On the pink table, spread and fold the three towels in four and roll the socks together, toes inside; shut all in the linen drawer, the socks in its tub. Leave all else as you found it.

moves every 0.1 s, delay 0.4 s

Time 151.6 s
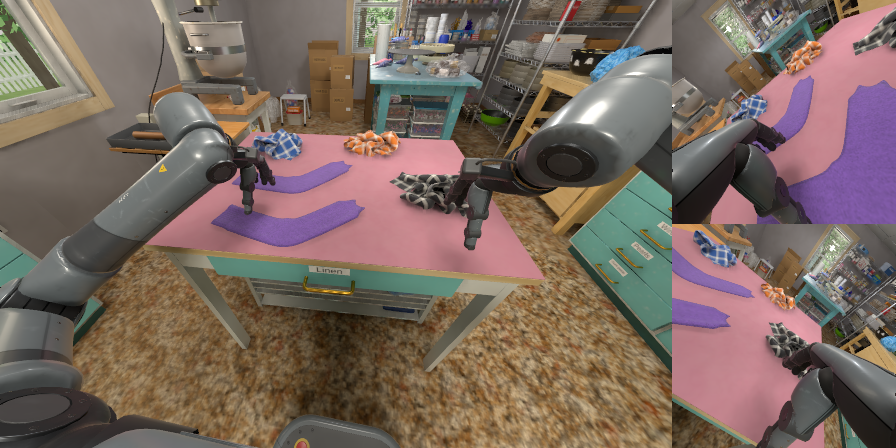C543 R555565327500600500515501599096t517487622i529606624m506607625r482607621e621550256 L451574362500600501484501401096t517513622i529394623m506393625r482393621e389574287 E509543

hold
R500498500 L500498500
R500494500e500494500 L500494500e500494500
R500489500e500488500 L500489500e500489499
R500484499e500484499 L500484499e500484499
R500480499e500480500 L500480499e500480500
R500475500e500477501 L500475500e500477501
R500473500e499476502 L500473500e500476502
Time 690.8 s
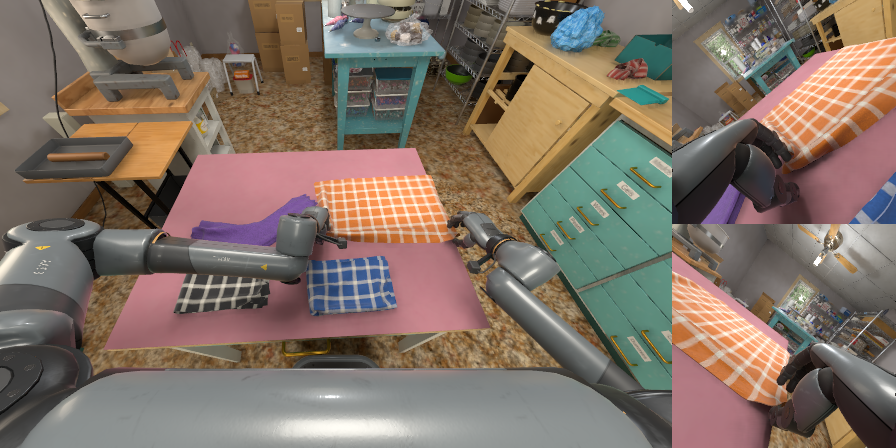C554 R585632341492592539494460591032t517523623i526571624m506571624r485571621e610585213 L487631341505599509490510401032t517477624i526429624m506429624r485429621e395570291 E500554

R500480504488501497500e523456526 L498484503498496503500e504489508
R499480508488501497500 L498484507498495502500
R498481513489501498500t500499500 L498484511498495501500t500501500r500499500
R497483518491501498500 L498486514499496500500
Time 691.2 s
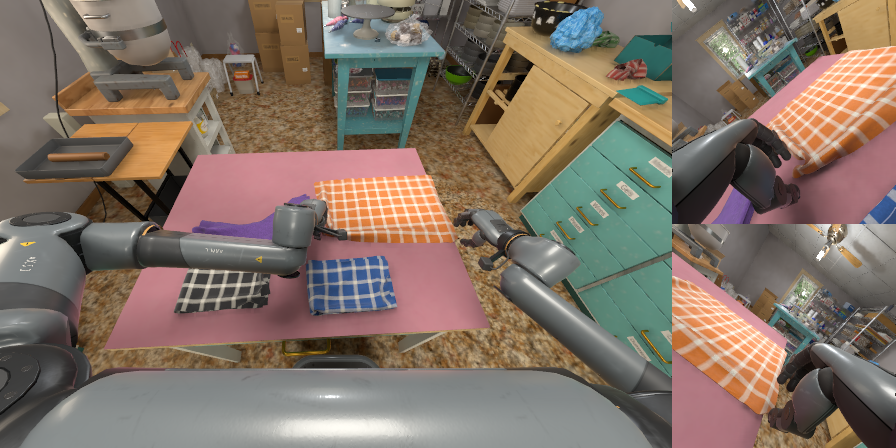C554 R586625339493595531494469595034t517521623i526572624m506572624r485573621e619571218 L486623341503600507493508401034t517478624i526428625m506428624r485428621e394566293 E500554

R498487521492501498500 L497490515499497500500
R498489520494501498500 L498492515499497500500
R498492517496501499500 L499494513
R498495513497501499500 L499496509500498500500
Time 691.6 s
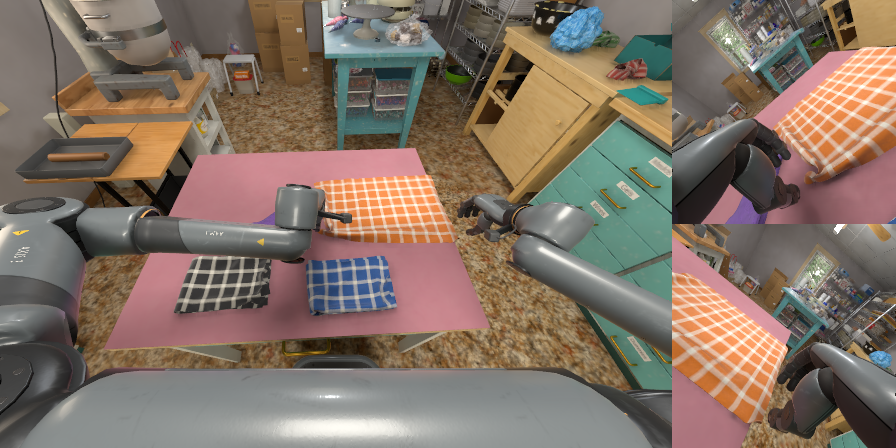C554 R586617343497599514494486599035t517521623i526572624m506573624r485573621e625555232 L485616345500600505500505400035t517479624i526427625m506427624r485427621e396562296 E500554

R499497509 L499497506
R499498504
R499500501
hold
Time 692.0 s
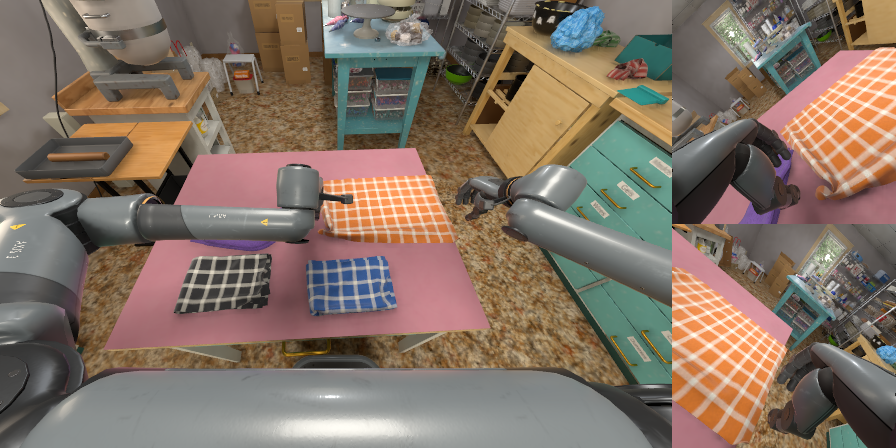C554 R585613350500600505496495600035t517521623i526572624m506573624r485573621e625553243 L484613351500600503503503400035t516479624i526427625m506427624r485427621e398561297 E500554

hold
R499500504 L502502497498500500500t500499500r500501500
R498500509500499500500 L504504494497500499500t500498500i500502500m500502500r500502500
R498501514 L507506491495500499500t501495499m500501500
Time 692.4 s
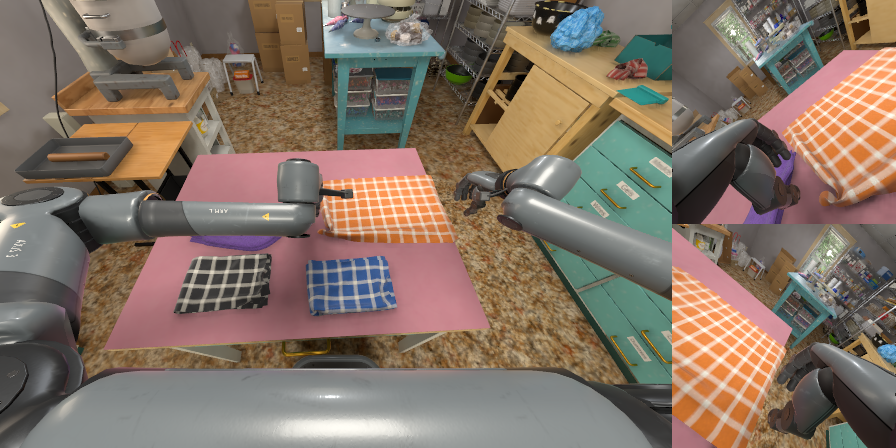C554 R584613352500600504496496600035t517521623i526572624m506573624r485573621e625554244 L484612352500600504504504400035t516479624i526427625m506427624r485427621e398561298 E500554

R497503518 L508508488493500500500t500498500m500502500r500502500
R496504521 L509510487492500500500t500497500i500501500m500501500r500503500
R495506523500499500500 L509512488492500500500t501489498i500506499m500503499r500505500e507502505
R494508523 L507514491492500500500t500497500i500504500m500504500
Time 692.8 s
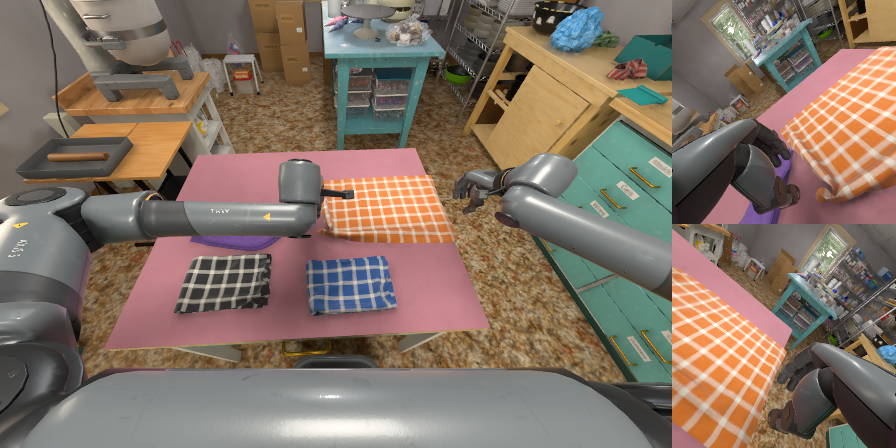C554 R584613355500600504495496600035t517521623i526572624m506573624r485573621e624557248 L485614350501600500504500400033t517478624i526428625m506428624r485428621e399562298 E500554

R493509522 L506516494492501499500t500498500i500504500m500504500r500504500
R493511520 L505517497493501499500i500503501m500504501
R493514517 L503516499494500500500t500498500i500501500m500501500r500503500
R494516514 L503515499495500500500t501486496i499507498m500503499
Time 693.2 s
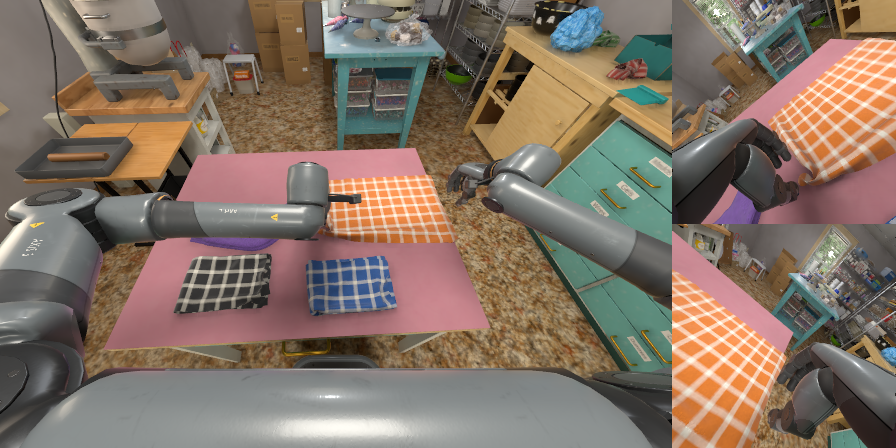C554 R582615365500600504494496600035t517521623i526572624m506573624r485573621e621565257 L489618344501599488504488401022t517470623i525432624m506431624r486432621e402563300 E500554

R495514511 L502513500497500500500t500498500i500502500m500503500
R496511507 L501510500498500500500t500498500i500503500m500502500
R497508505 L500507500t499506502i500498501
Lt500498500i500502500m500501500r500505500
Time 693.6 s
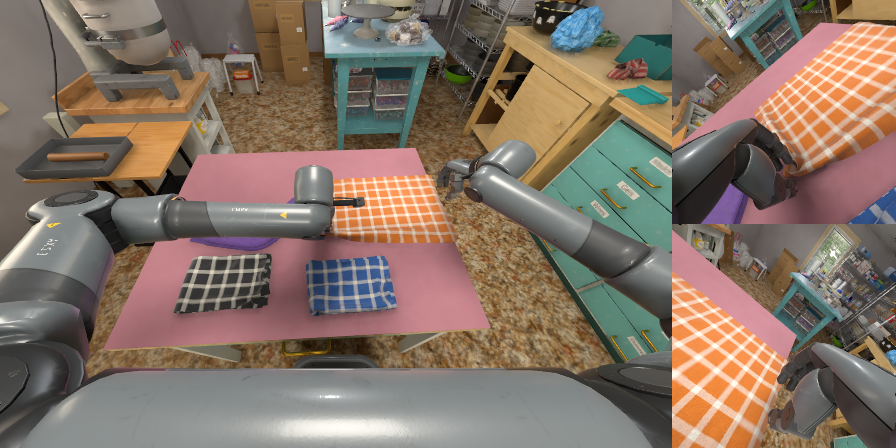C554 R579620373500600504494496600035t517521623i526572624m506573624r485573621e616572264 L491625343501598478504478403018t517470623i525435624m506435624r486436621e405566301 E500554

R499501500 Lt500503501i500499500r500501500
Lr500499500
hold
L500500499
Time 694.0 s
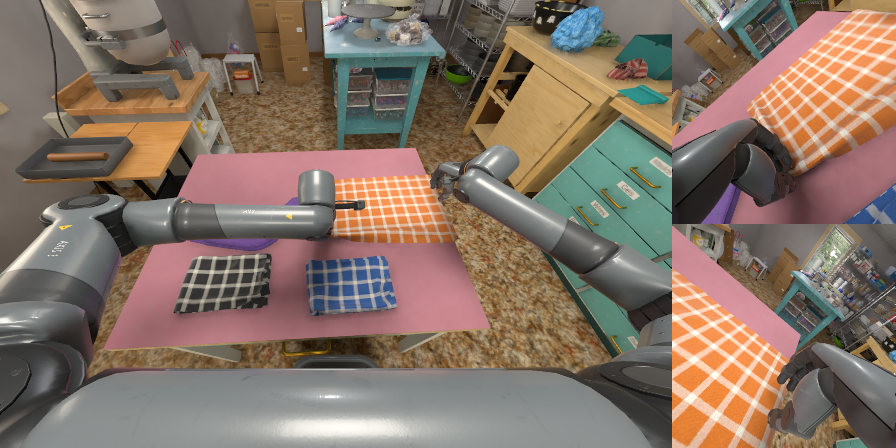C554 R577625376500600504494496600035t517521623i526572624m506573624r485573621e614575266 L492630343501597475504475403013t517467623i525438624m506437624r486437621e406568301 E500554

L500502496
L500503493
L501503492
L501503492
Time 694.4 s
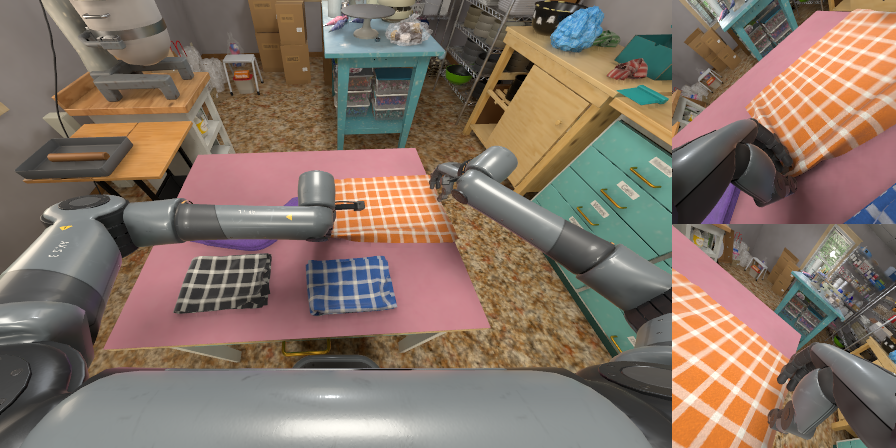C554 R577625376500600504494496600035t517521623i526572624m506573624r485573621e614575266 L492630343501597475504475403015t517469623i525438624m506438624r486437621e405568301 E500554

L501505495
L500507498
L500507500
L500507500
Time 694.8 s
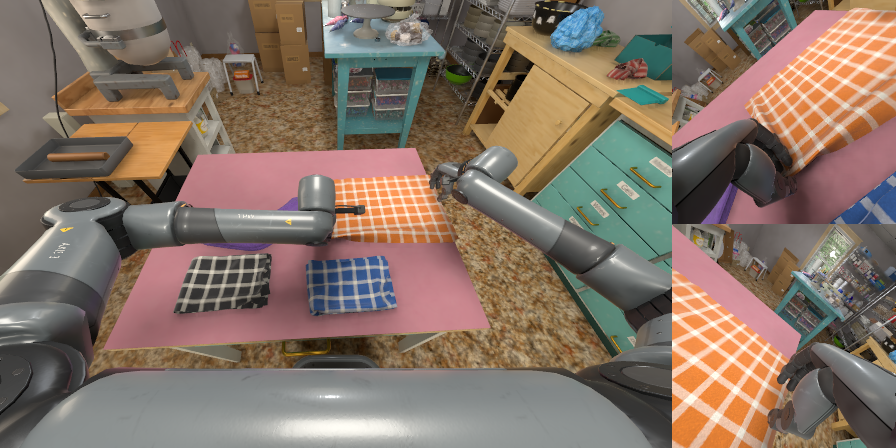C554 R577625376500600504494496600035t517521623i526572624m506573624r485573621e614575266 L492631340501597476504476403015t517469624i525438624m506438624r486437621e405569300 E500554

L500507500i500499501
hold
hold
hold
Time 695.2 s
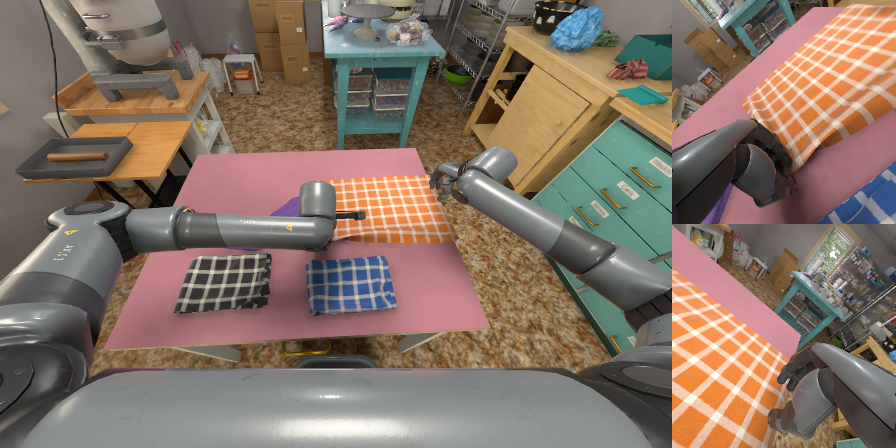C554 R577625376500600504494496600035t517521623i526572624m506573624r485573621e614575266 L492633339501597476504476403014t517469624i525439624m506438624r486437621e405570300 E500554

Li500498500
hold
L500501500
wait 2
Li500498501
L500501503m500499501
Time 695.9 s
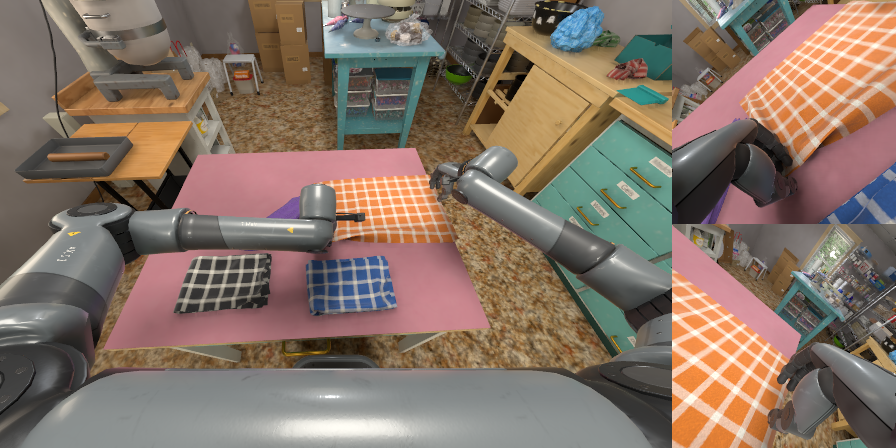C554 R577625376500600504494496600035t517521623i526572624m506573624r485573621e614575266 L492635339501597475504475403015t517469624i525438624m506438624r486437621e406571300 E500554

L500501505
L500501507i500497501
L500502507i500496501m500499500
L500502507
L500502507
L500502507i500494501
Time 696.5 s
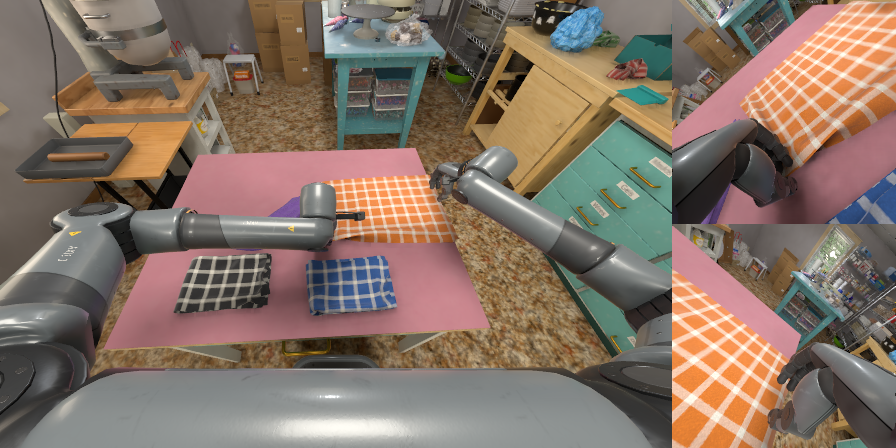C554 R577625376500600504494496600035t517521623i526572624m506573624r485573621e614575266 L492635341501597475503475403014t517469624i525439624m506438625r486437621e406571300 E500554

L500502507m500498501
R500500501 L499502508i501493502
L499502508m500497501
L500502507i501493502
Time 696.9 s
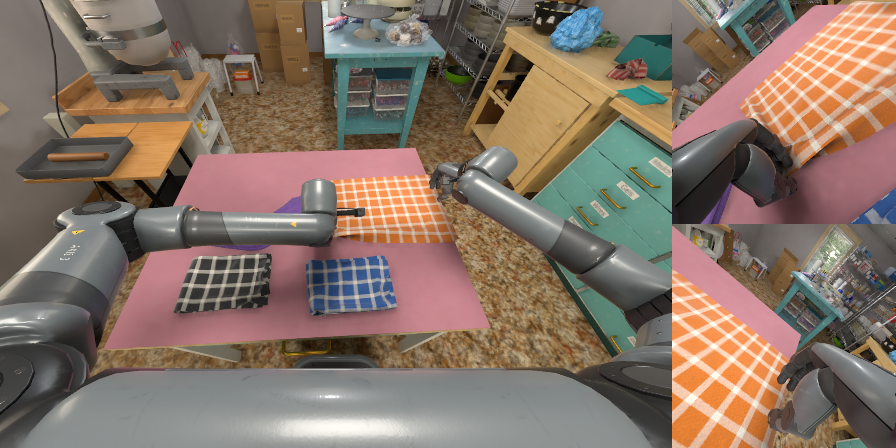C554 R577625376500600504494496600035t517521623i526572624m506573624r485573621e614575266 L493635344501597475504475403013t517469624i525440624m506438624r486437621e407571301 E500554

L500503507
L500503508i501492502
L499503507
L499503505
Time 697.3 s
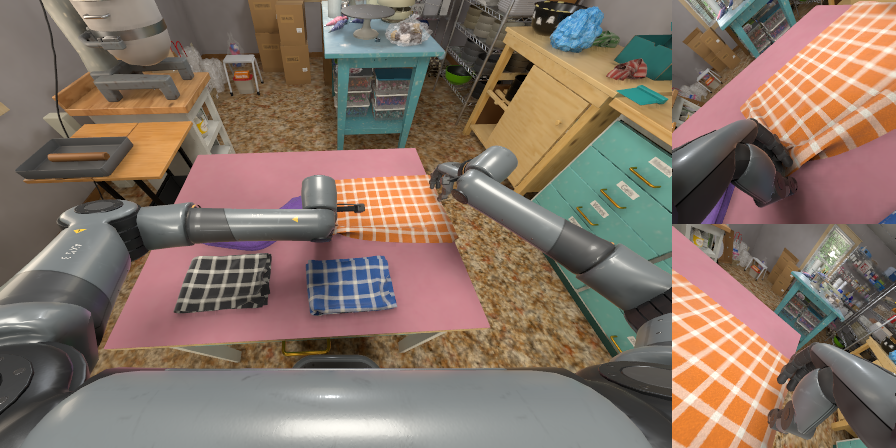C554 R577625377500600504494496600035t517521623i526572624m506573624r485573621e614575267 L493635346501597476503476403014t517469624i525439624m506438624r486437621e408571301 E500554

Li501491502
hold
hold
L499499501i501490502m500498501
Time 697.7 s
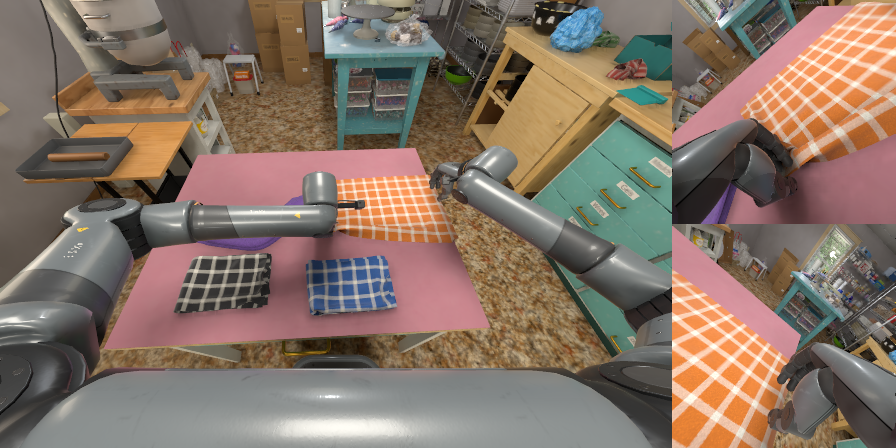C554 R577625377500600504494496600035t517521623i526572624m506573624r485573621e614575267 L493635349501597476503476403014t517469624i525439624m506438624r486437621e409571302 E500554

L499495501
L499491502
L499487500i500498500m500501500
L499486495i500505499
L498489491i499507498
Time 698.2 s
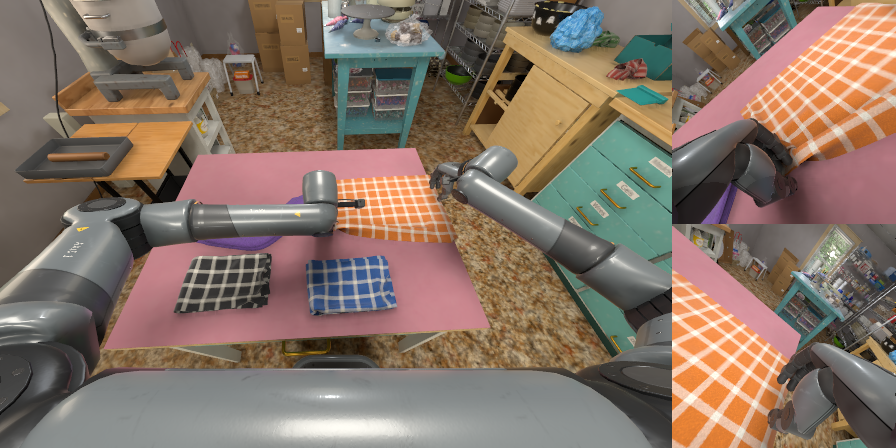C554 R577625376500600504494496600035t517521623i526572624m506573624r485573621e614575266 L493634349501597475503475403019t517469624i525432626m506436625r486437621e409570302 E500554

L498493491i499506499m500501499
L499496493
hold
hold
